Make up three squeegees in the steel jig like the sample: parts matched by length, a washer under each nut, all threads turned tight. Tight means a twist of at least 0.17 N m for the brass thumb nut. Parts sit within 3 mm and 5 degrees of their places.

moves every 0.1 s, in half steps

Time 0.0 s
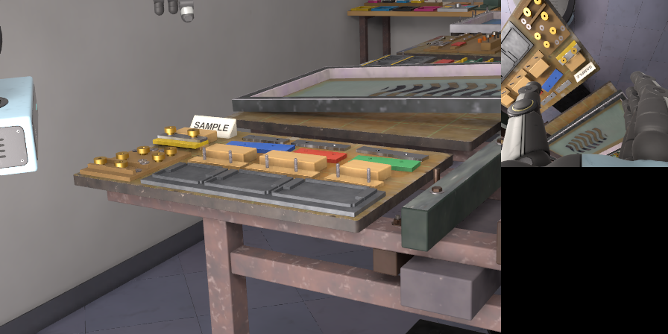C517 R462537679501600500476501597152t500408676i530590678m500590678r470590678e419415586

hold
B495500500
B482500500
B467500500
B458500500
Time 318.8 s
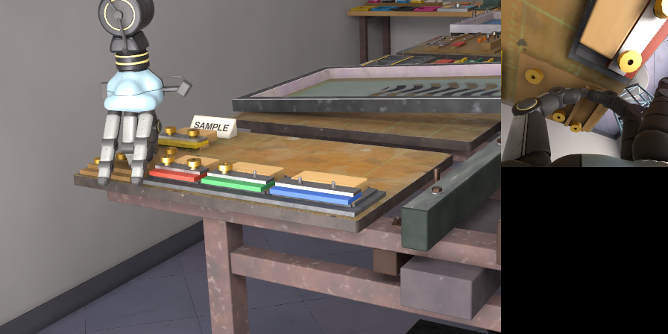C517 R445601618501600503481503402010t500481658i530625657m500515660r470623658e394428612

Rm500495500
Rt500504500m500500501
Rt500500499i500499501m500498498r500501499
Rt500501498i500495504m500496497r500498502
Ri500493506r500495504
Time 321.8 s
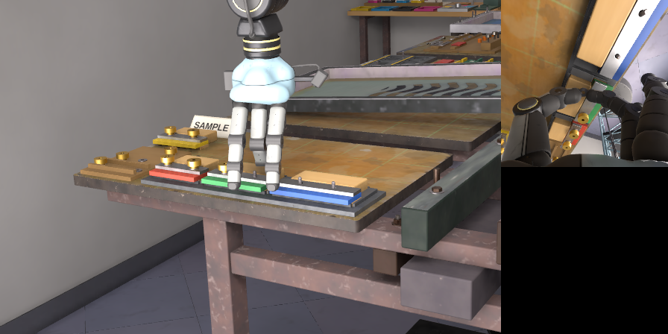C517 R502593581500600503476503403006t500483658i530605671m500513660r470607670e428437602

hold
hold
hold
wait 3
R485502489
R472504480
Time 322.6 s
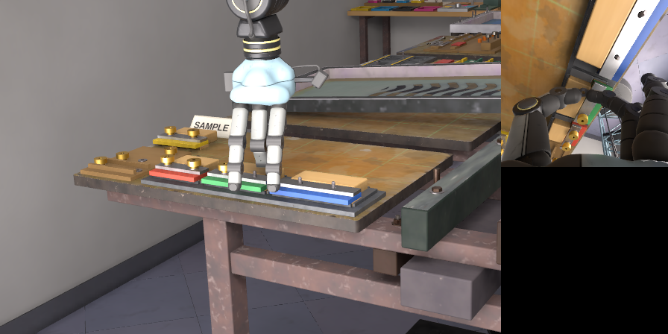C517 R501593580501600503476503403006t500483658i530605671m500513660r470607670e428437602

R468504479
R475502482
R484502491
R495502498
hold
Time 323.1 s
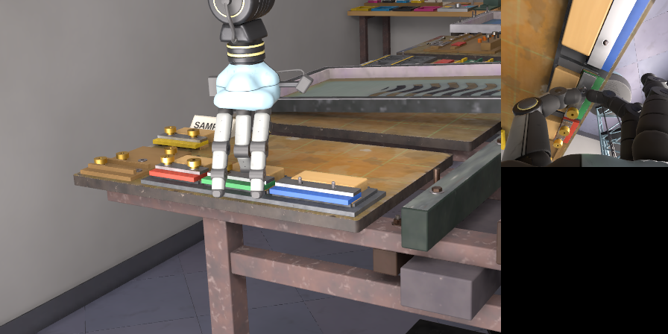C517 R496593576501600504476504403006t500483658i530605671m500513660r470607670e427434599

R500502500
hold
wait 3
R498502499
R498506499500498500500
R500510500
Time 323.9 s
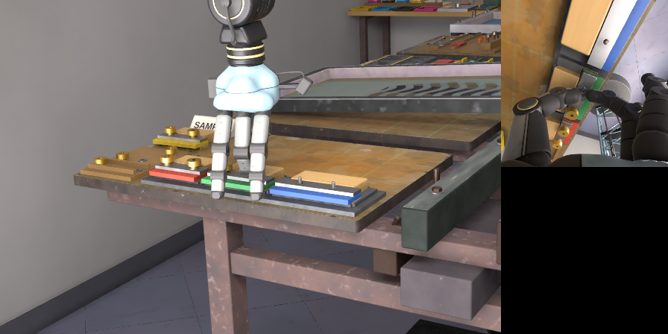C517 R495594576501600503476503403006t500483658i530605671m500513660r470607670e428435599

R500510500
R500510500
hold
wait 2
Rt500501499r500499500
Rt500501500m500499500
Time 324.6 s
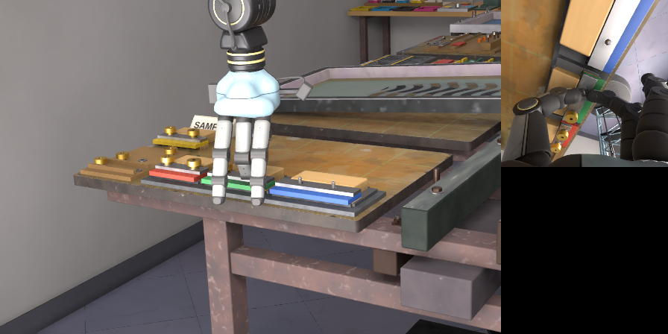C517 R496596576501600503477504403006t500483658i530605671m500513660r470607670e429436599

Rt500499500m500501500r500501500
hold
Rt500498500m500502500
Rt500498500m500502500
Rt500496500i500507496m500505500r500506496
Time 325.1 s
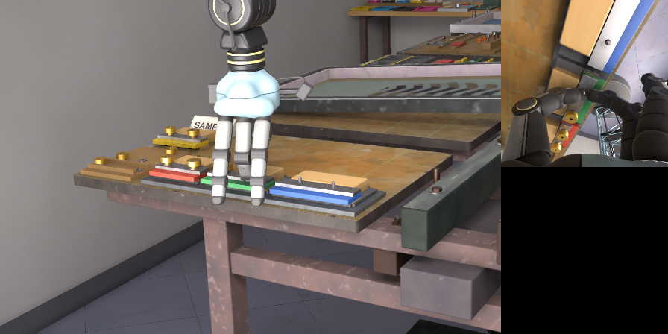C517 R496596576501600503477504403010t500481658i530605671m500514660r470608670e429436599

Rt500498500i500513491r500509493
Ri500515490r500512490
Ri500512491r500509492
Ri500508494r500510491
hold
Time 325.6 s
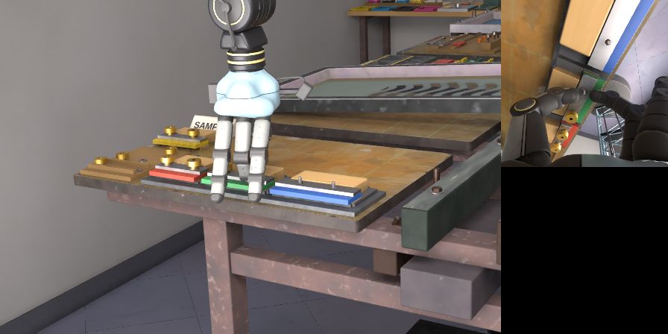C517 R496596576501600503477504403016t500479658i530622659m500518660r470616664e429436599

R500498500i500502498
R498488499r500507494
R495476502503494499500i500502498r500507494
R479470512503470499500i500503497
R463472523500440500500r500505496
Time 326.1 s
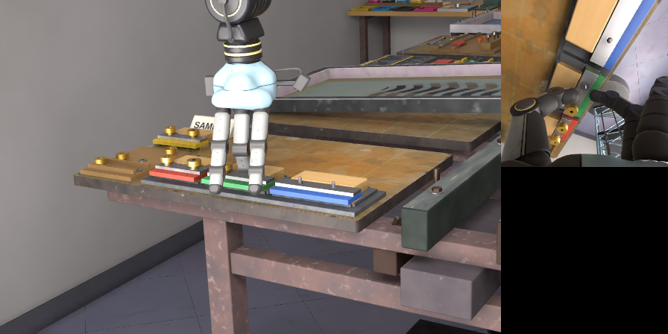C517 R494592577501600505486505401016t500479658i530622660m500518660r470622659e425432596

R451482535500416500500i500504496e465468475
R445492539500400500500r500501499
R446498537500394500500
R449500534500394500500
R455500532500394500500
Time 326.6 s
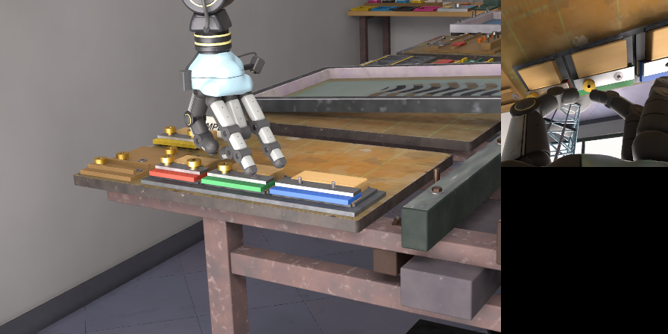C517 R480590587498600503569504427016t500479658i530622659m500518660r470625657e418424588

R455500532499394502500
R457498531499394502500
R456500528499394502500
R457500527502394501500
R459500527502394501500
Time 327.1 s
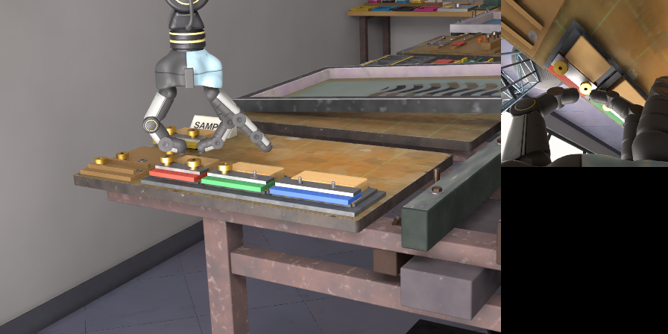C517 R468590595496600499598504519016t500479658i530622659m500518660r470625657e415421582

R459498527500394500500e487492490
R458500529500394500500e485492493
R455500530500394500500
R456500528499394502500
R455498530500394500500
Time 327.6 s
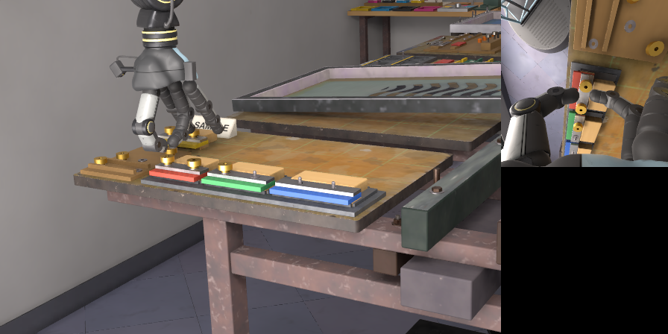C517 R457590603499600496537504593016t500479658i530622659m500518660r470625657e411418579

R453500531500396500500
R448504531500396500500
R449508534502396501500
R453520531501404503500
R462532525500416500500
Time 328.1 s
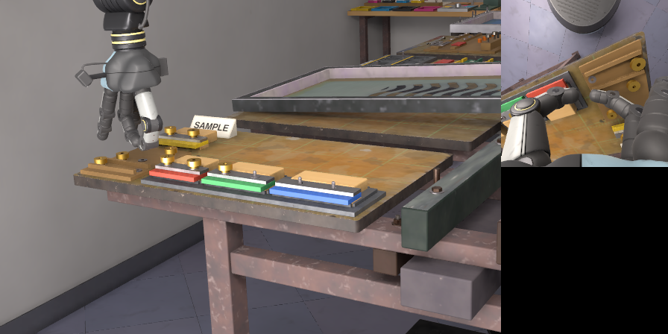C517 R444592611503600496445504583016t500479658i530622659m500518660r470625657e411418578

R478538514500438500500
R491534505502460501500
R501520498502480501500
hold
hold
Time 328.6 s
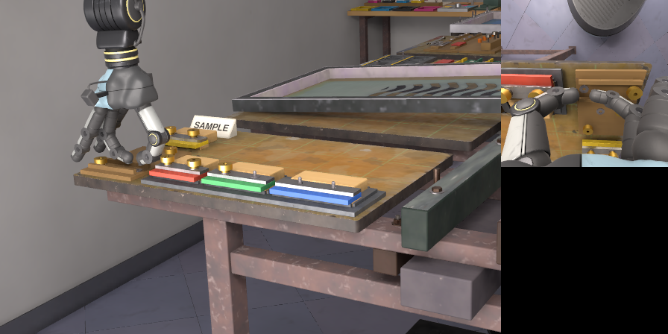C517 R442599613504600498420504559016t500479658i530622659m500518660r470625657e416421582

hold
hold
R500500500
hold
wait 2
R502504501
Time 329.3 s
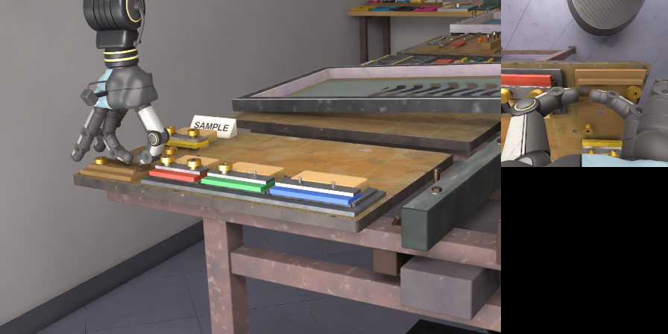C517 R442599613504600498420504560016t500479658i530622659m500518660r470625657e416421582

R502510501500498500500
R502512501
R500512500
R500510500
R500498500
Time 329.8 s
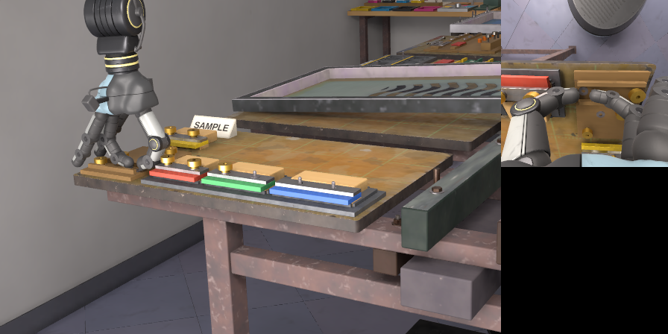C517 R442601614504600497420505559016t500479658i530622659m500518660r470625657e417423585

hold
hold
R501500498
hold
hold
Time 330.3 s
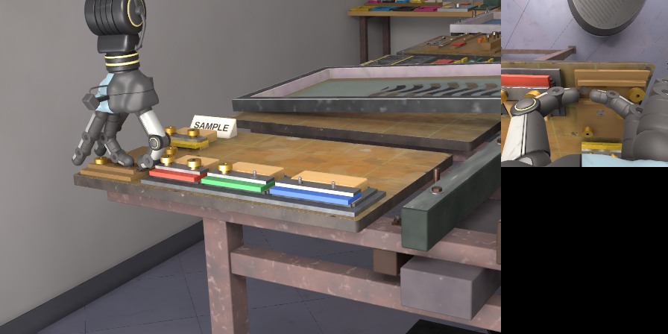C517 R442601614504600498419504559016t500479658i530622659m500518660r470625657e417422584

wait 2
R500502500
R500508500
R500512500
R500498500
hold
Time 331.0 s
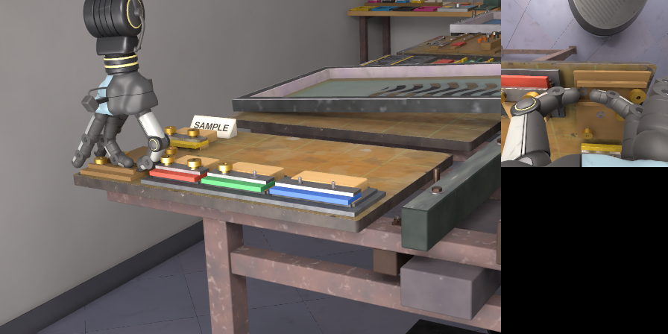C517 R442601614504600497419505559015t500480658i530622659m500518660r470625657e417423586

R501498498
hold
hold
hold
hold
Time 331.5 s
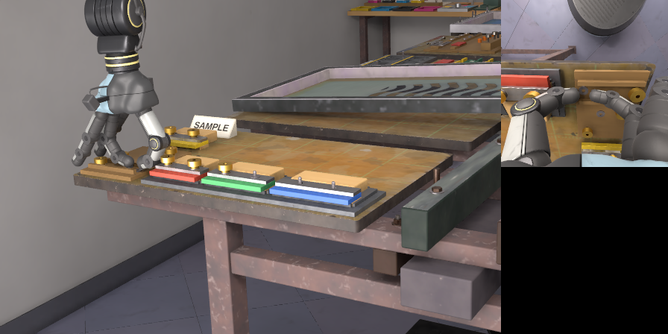C517 R442601614504600498419504559016t500479658i530622659m500518660r470625657e417423585

R500500500500502500500
R500500500498508499500
R500500500498514499500
R500500500500518500500
R501500498500520500500
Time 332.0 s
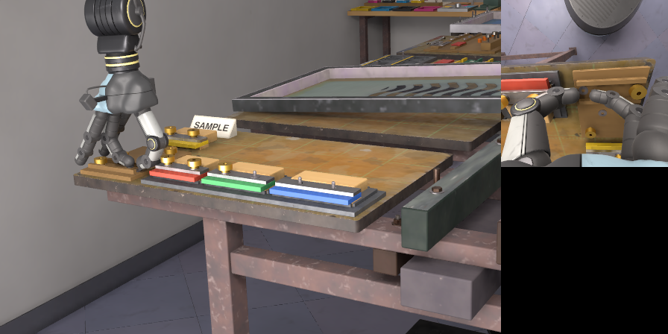C517 R442601614504600497425505566016t500479658i530622659m500518660r470625657e416423586

R501504498500514500500
R498508499
R497512501
R500508500
R501498498
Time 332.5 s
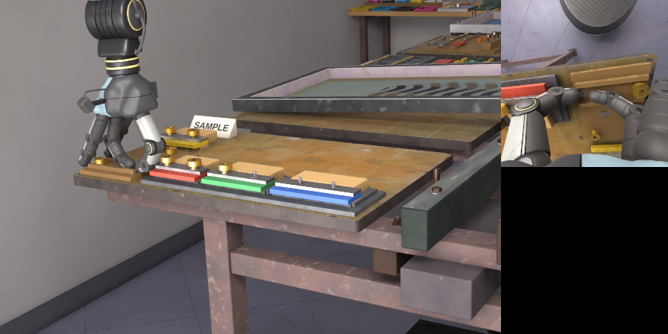C517 R442602614503600497429505571015t500479658i530622659m500518659r470625657e417424588

hold
Rm500501501
hold
hold
R500500500
Rt500502500i500503497m500498500
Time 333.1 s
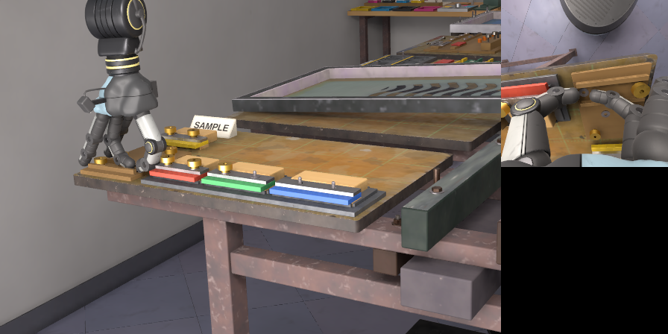C517 R442602613504600497429505571016t500479658i530622659m500518660r470625657e417423587

Rt500505500m500495500
hold
Rt500504500i500503497m500495500
Rt500499500m500499500
Rt500501499i500502498m500496498r500498502
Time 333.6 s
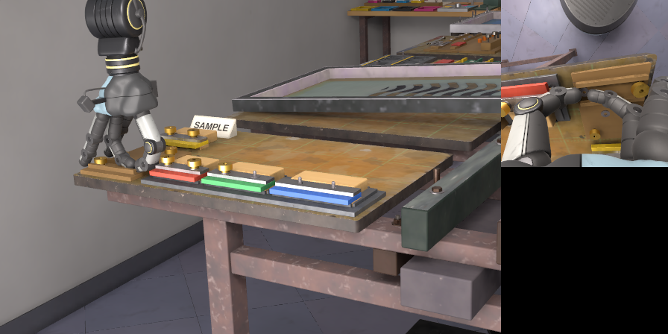C517 R442602613504600497429505571009t500482658i530621661m500515661r470625657e417423587

R500502500t500501498i500499501r500494505
Rt500503499i500497503m500495498r500493506
Rt500503498i500496503m500496498r500493506
Ri500496503r500492506
Ri500497503r500493506
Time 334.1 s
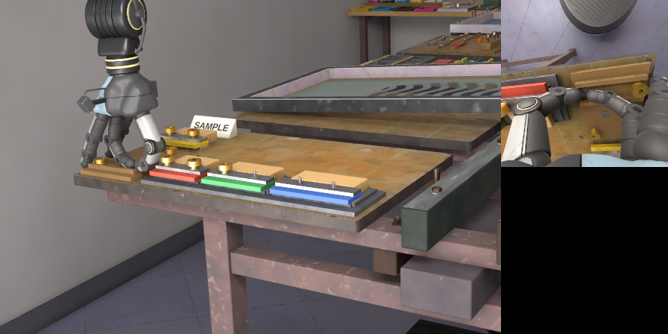C517 R442602614503600497429504570009t500482658i530616665m500514660r470620661e417423587

R500498500i500495503
R501490498i500497502r500493506
R501482498i500499500r500495504
R501470498
R503458499
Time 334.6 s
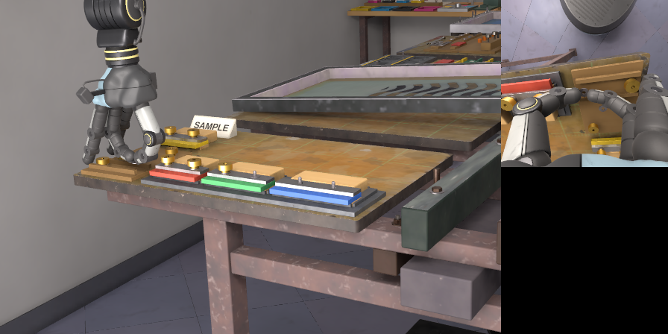C517 R442597613503600497429505571009t500482658i530608670m500515660r470614666e414421584

R509454495498502499500
R518456490500504500500
R529470485500508500500
R542482475500510500500
R554492468500514500500
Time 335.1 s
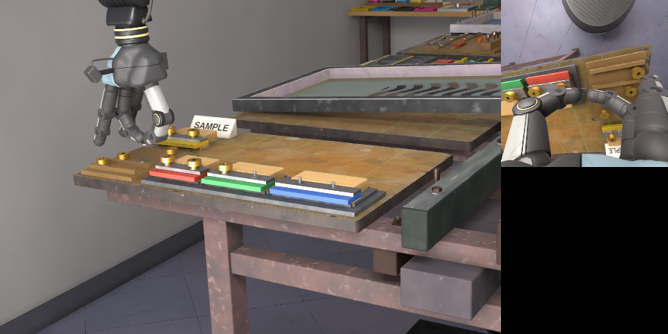C517 R449589609504600497434505575009t500482658i530608670m500515660r470614666e410417574

R566498462500520500500
R575500455500526500500
R583500452500528500500
R585500449498530499500
R587500450498534499500
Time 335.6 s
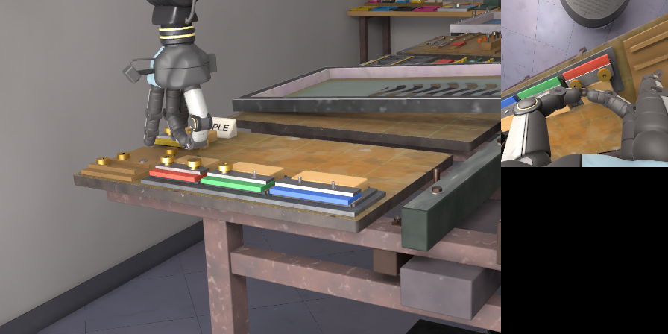C517 R470588597502600496455505589009t500482658i530608670m500515660r470614666e419419568

R587500450498536499500
R587500450500536500500
R587500450501534498500
R587500450499532497500
R584500451498530499500
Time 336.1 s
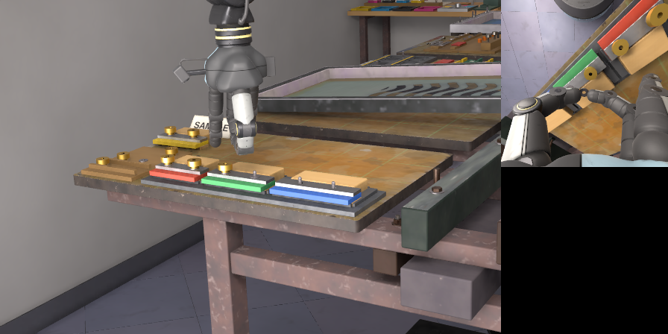C517 R493588583501600495485505599009t500482658i530608670m500515660r470614666e430424564

R581502453500528500500e538522493
R575502455501524498500
R566504462499520497500
R553508467498514499500
R542514475500510500500
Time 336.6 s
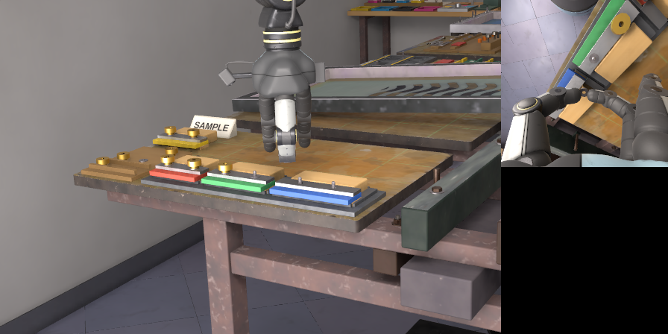C517 R511590572499600495504505600009t500482658i530608670m500515660r470614666e440430562

R530514483501506498500
R520512489499504497500
R510506493
hold
hold
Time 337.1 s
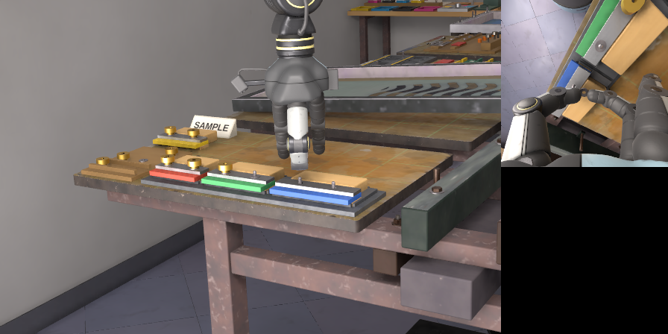C517 R514592570500600495507505600009t500482658i530608670m500515660r470614666e444433561

R498500499
hold
hold
hold
R499502488
R497506477
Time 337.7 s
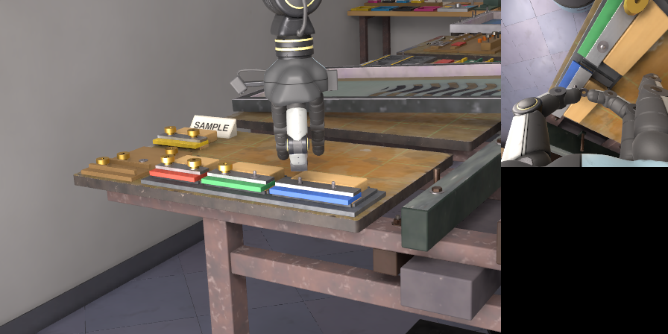C517 R514592569500600494507506600009t500482658i530608670m500515660r470614666e444433561

R497506472
R498504479
R498502490
R500502496
R501502498
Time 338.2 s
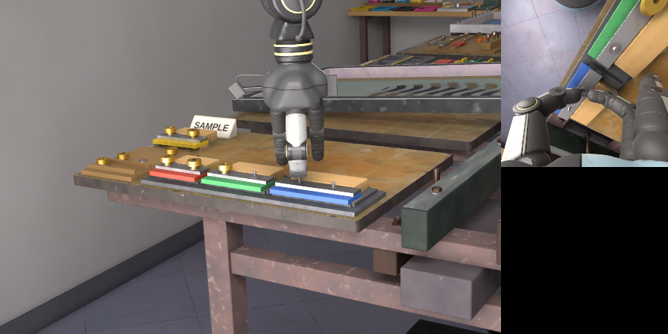C517 R514593565500600495507505600009t500482658i530608670m500515660r470614666e444433558

hold
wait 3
R500500500
R500502500
R500504500
R500508500
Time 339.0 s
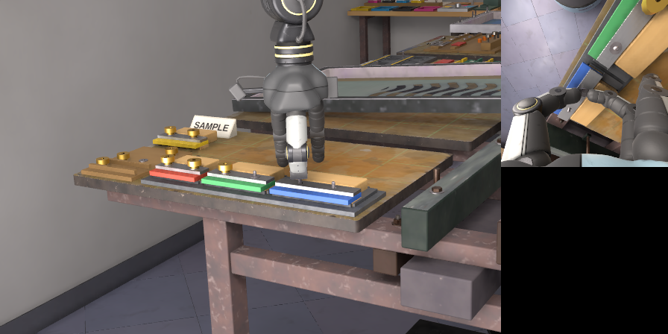C517 R514594565500600495507505600009t500482658i530608670m500515660r470614666e445433558

R500510500
R500512500
R500508500500498500500
hold
hold
Rt500502499i500504497m500497498
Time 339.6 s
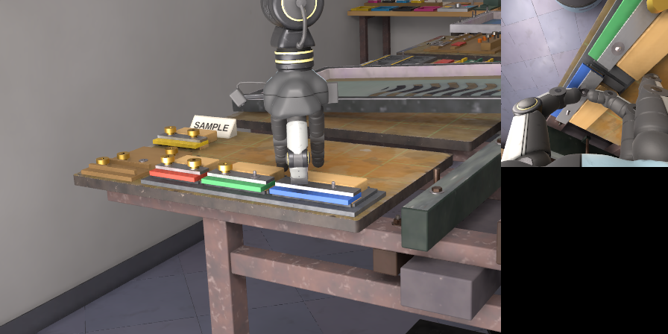C517 R514596565500600495506505600009t500482658i530608670m500515660r470614666e446434559

Rt500501500i500502499m500499500
Rt500499500i500501500m500501500
hold
Rt500498500m500502500
Rt500496500i500508494m500504500r500505496
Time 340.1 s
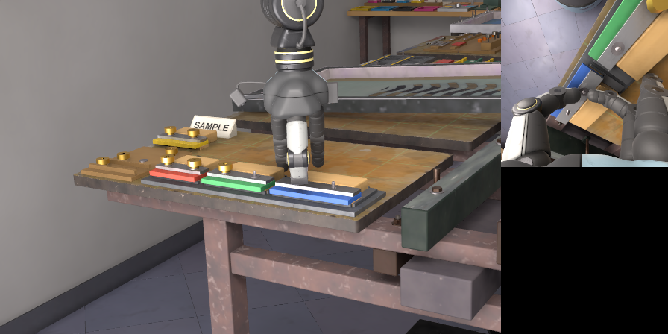C517 R514596565500600495506505600011t500481658i530607671m500516660r470614666e446434559

Rt500497500i500512491r500506495
Ri500509493
Rr500505496
Ri500505496r500505496
Ri500506495r500505496
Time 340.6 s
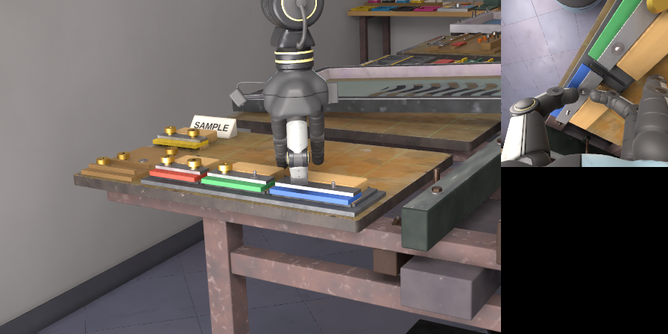C517 R514596565500600495506505600017t500479658i530613667m500519660r470619662e446434559

Rr500505495
R500498500502500501500i500505496r500504496
R498488499504500500500i500505496r500504496
R495476502506500501500i500505496r500503497
R482470516506498501500i500505496
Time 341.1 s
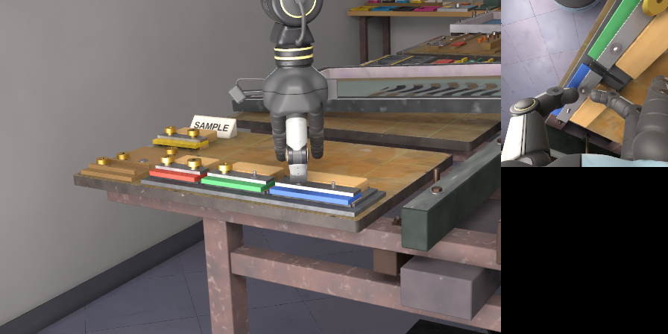C517 R513594565500600497506503600017t500478658i530619662m500519660r470620661e445433556

R465472533502494501500i500505496
R440482554500488500500i500505496r500503497
R421492572500482500500r500503497
R411498580500478500500r500503497
R410500582500476500500i500502498r500503497
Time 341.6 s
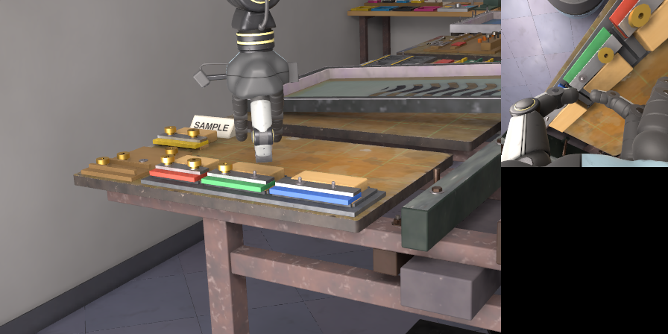C517 R497590580500600498493502600017t500478658i530623659m500519660r470617664e434426561

R406500585500474500500r500504496
R404500584501472503500
R406498585501472503500r500506495
R406498585501470503500
R406498585500472500500e459488541
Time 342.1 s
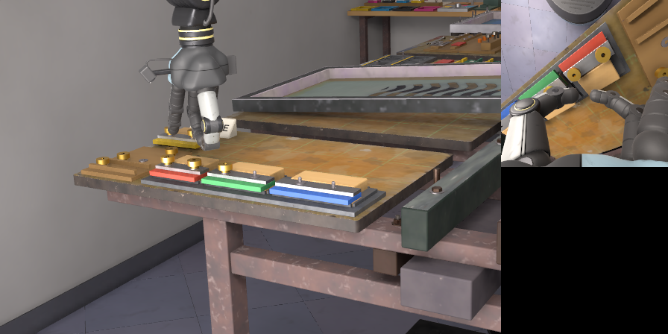C517 R472590603501600498468502595017t500478658i530623659m500519660r470617664e423421570

R406502585500472500500r500505496e462492544
R407510583502474501500r500505496e468498545
R411518578501478503500r500505496
R425528569501482503500r500504496
R439536556502486501500r500503497
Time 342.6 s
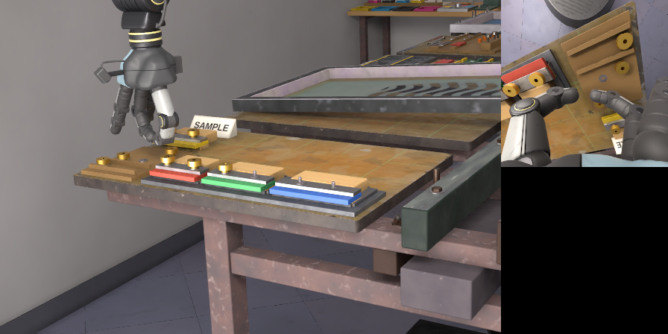C517 R449593625501600498448502585017t500478658i530623659m500519660r470623659e416422584

R457534537502492501500
R472522522502496501500
R489510510
R498502504
R500500500500500500500
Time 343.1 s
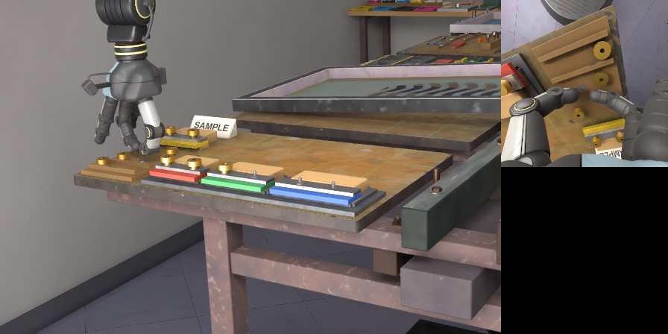C517 R442599631501600499444501583017t500478658i530623659m500519660r470625657e416424591

hold
hold
hold
hold
hold
hold
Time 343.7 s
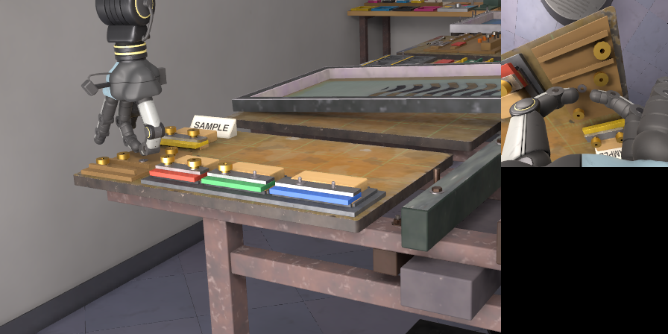C517 R442599631501600499444502583017t500478658i530623659m500519660r470625657e416424591

R503504497
R504506495
R504510495500498500500
R502510496
R501512498
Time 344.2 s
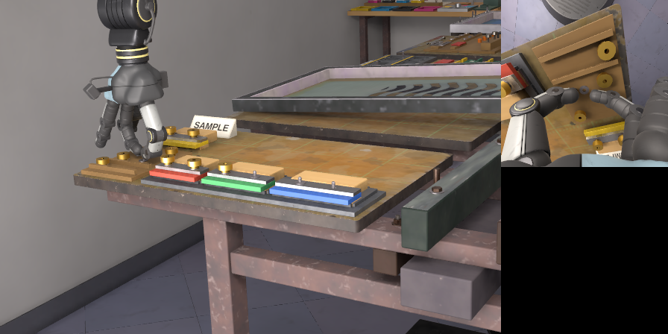C517 R443600630501600499443502582017t500478658i530623659m500519660r470625657e417426592

R500512500
R500512500
R500508500
R500498500
hold
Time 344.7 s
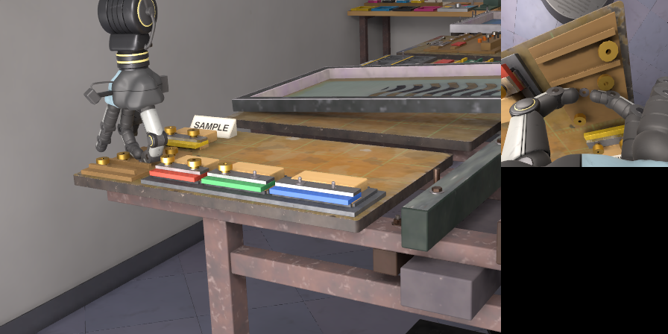C517 R443602630501600499443502582017t500478658i530623659m500519660r470625657e418427593

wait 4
Rt500502500i500502498m500498500
Rt500505500m500495500
hold
Rt500504500m500495500
Rt500504500m500495500
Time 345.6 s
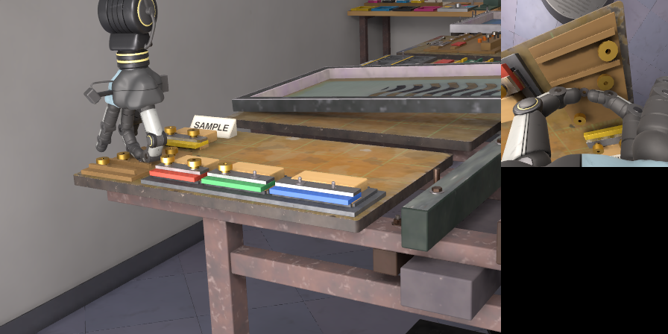C517 R443602630501600499443502582009t500482658i530622659m500515660r470625657e418427593

Rt500500499i500502498m500498499
R500502500t500501498i500499501m500496497r500494505
Ri500496503r500493506
Rt500503499i500495504m500495498r500493506
Ri500495504r500492506
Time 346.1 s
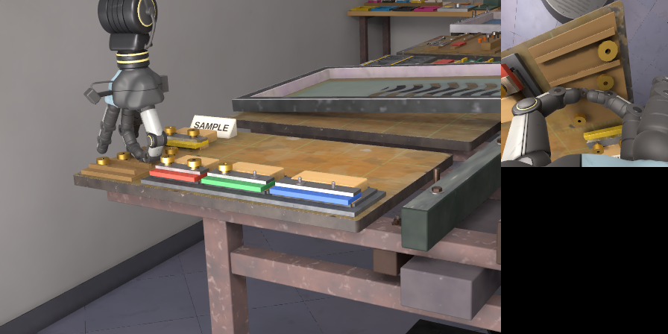C517 R443602630501600499443502582009t500482658i530618663m500514660r470619662e418427593

Ri500494505r500492506
R500502500r500492505
Rt500503498i500498502r500493504
hold
Ri500501499r500496502
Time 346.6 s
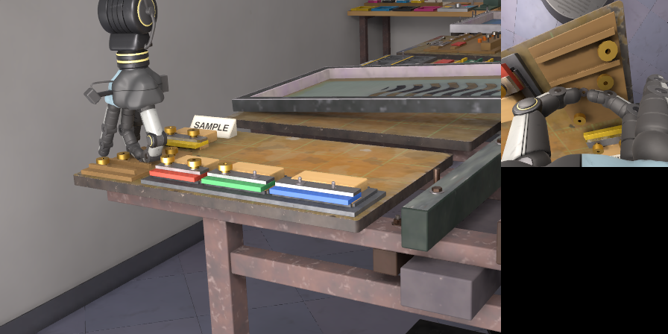C517 R443602630501600499443502582009t500482658i530612667m500514660r470608669e418427593

hold
hold
R501490498
R503480497
R505470494
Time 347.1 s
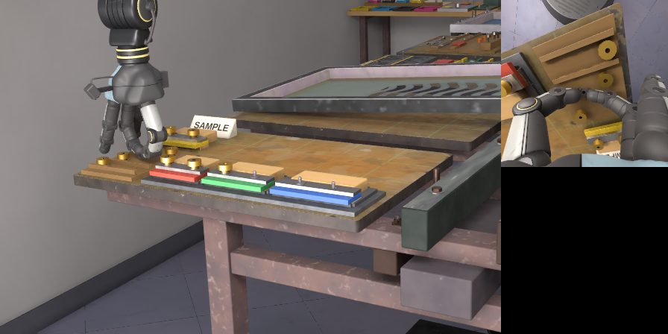C517 R444599630501600499443501582009t500482658i530610669m500514660r470606670e417425591

R510464492500502500500
R521462483
R531466475
R546478462500502500500
R558488454
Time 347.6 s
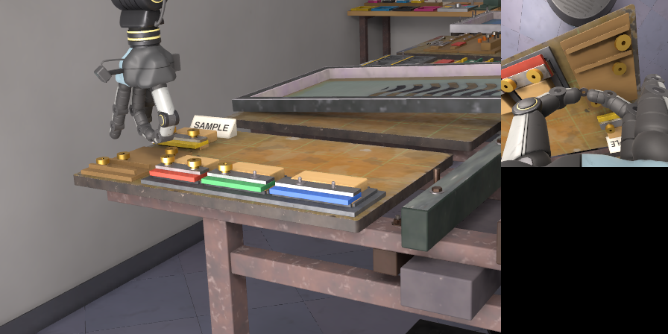C517 R452591623501600499445501583009t500482658i530610669m500514660r470605670e416421581

R570496444499504502500
R577498436
R581500434500504500500
R581500434499506497500
R581500434499506497500
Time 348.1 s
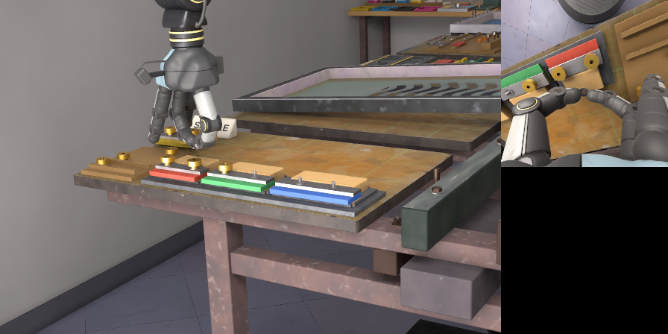C517 R472591606501600499448501585009t500482658i530610669m500514660r470605670e425422571

R583500435
R584502433500504500500
R584502433500506500500
R584500433498506499500e533516471
R581500434498506499500e532516473
